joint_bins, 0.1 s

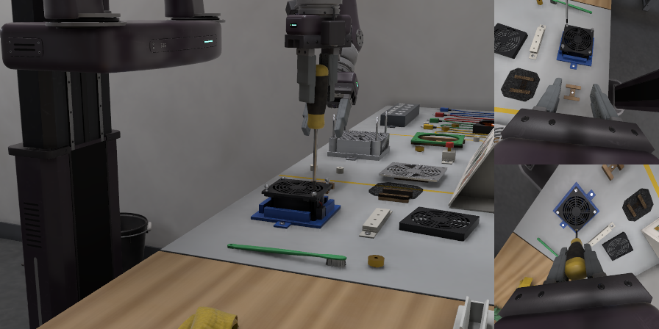R joints -15 20 33 94 0 33 49, 427 -91 1037, 0 0 -100, 56 83 0, 30. L joints 16 32 51 89 66 45 11, 372 127 942, 1 -67 -74, -100 0 -1, 55. Torso joints 830. Base. Camera 731 -1068 1163, -39 89 -23, 92 40 0

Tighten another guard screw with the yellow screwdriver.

128 128 128 128 128 128 85 0 128 128 128 128 128 128 128 150 128 128 128 128
